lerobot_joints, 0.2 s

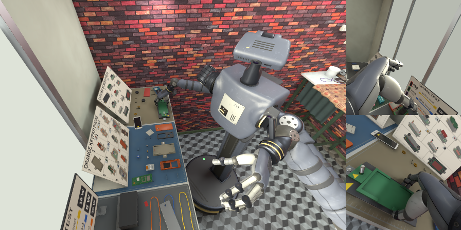R joints -45 14 59 112 59 -58 -22, 176 -568 877, 3 2 -100, 91 -42 2, 68, tips 15 4 125, 23 87 125, 6 87 125, -10 43 56, -22 42 51. L joints 73 68 -33 144 -142 88 -60, 483 246 1408, 80 -46 -38, -58 -73 -35, 96, tips 15 12 123, 21 -106 124, 4 -106 125, -13 -107 122, -28 -104 102. Torso joints 799. Base. Camera 678 314 1805, -39 -57 -72, -83 56 1
{"right_j1.pos": -44.6, "right_j2.pos": 13.5, "right_j3.pos": 59.3, "right_j4.pos": 111.8, "right_j5.pos": 59.0, "right_j6.pos": -58.2, "right_j7.pos": -22.2, "right_grip.pos": 71, "right_thumb_x.pos": 14.9, "right_thumb_y.pos": 4.0, "right_thumb_z.pos": 124.5, "right_index_x.pos": 23.3, "right_index_y.pos": 87.1, "right_index_z.pos": 125.4, "right_middle_x.pos": 5.9, "right_middle_y.pos": 87.3, "right_middle_z.pos": 125.4, "right_ring_x.pos": -10.3, "right_ring_y.pos": 42.8, "right_ring_z.pos": 55.9, "right_little_x.pos": -21.9, "right_little_y.pos": 41.7, "right_little_z.pos": 51.2, "left_j1.pos": 73.0, "left_j2.pos": 67.8, "left_j3.pos": -33.1, "left_j4.pos": 143.5, "left_j5.pos": -141.5, "left_j6.pos": 88.2, "left_j7.pos": -59.7, "left_grip.pos": 100, "left_thumb_x.pos": 15.0, "left_thumb_y.pos": 12.0, "left_thumb_z.pos": 123.1, "left_index_x.pos": 21.1, "left_index_y.pos": -105.6, "left_index_z.pos": 124.2, "left_middle_x.pos": 4.0, "left_middle_y.pos": -106.2, "left_middle_z.pos": 125.3, "left_ring_x.pos": -12.6, "left_ring_y.pos": -106.9, "left_ring_z.pos": 121.5, "left_little_x.pos": -28.1, "left_little_y.pos": -104.4, "left_little_z.pos": 102.2, "t1.pos": 798.9, "forward.pos": 0.0, "left.pos": 0.0, "turn_left.pos": 0.0}

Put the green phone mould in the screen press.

{"right_j1.pos": -45.0, "right_j2.pos": 13.8, "right_j3.pos": 59.9, "right_j4.pos": 112.7, "right_j5.pos": 59.1, "right_j6.pos": -58.9, "right_j7.pos": -21.3, "right_grip.pos": 56, "right_thumb_x.pos": 17.2, "right_thumb_y.pos": 34.1, "right_thumb_z.pos": 121.5, "right_index_x.pos": 22.5, "right_index_y.pos": 72.9, "right_index_z.pos": 124.9, "right_middle_x.pos": 5.7, "right_middle_y.pos": 73.6, "right_middle_z.pos": 123.4, "right_ring_x.pos": -10.7, "right_ring_y.pos": 42.3, "right_ring_z.pos": 56.4, "right_little_x.pos": -21.2, "right_little_y.pos": 40.8, "right_little_z.pos": 51.9, "left_j1.pos": 73.0, "left_j2.pos": 68.0, "left_j3.pos": -33.0, "left_j4.pos": 143.5, "left_j5.pos": -141.4, "left_j6.pos": 88.0, "left_j7.pos": -59.7, "left_grip.pos": 100, "left_thumb_x.pos": 15.0, "left_thumb_y.pos": 12.0, "left_thumb_z.pos": 123.1, "left_index_x.pos": 21.1, "left_index_y.pos": -105.6, "left_index_z.pos": 124.2, "left_middle_x.pos": 4.0, "left_middle_y.pos": -106.2, "left_middle_z.pos": 125.3, "left_ring_x.pos": -12.6, "left_ring_y.pos": -106.9, "left_ring_z.pos": 121.5, "left_little_x.pos": -28.1, "left_little_y.pos": -104.4, "left_little_z.pos": 102.2, "t1.pos": 799.0, "forward.pos": 0.1, "left.pos": 0.0, "turn_left.pos": 0.0}
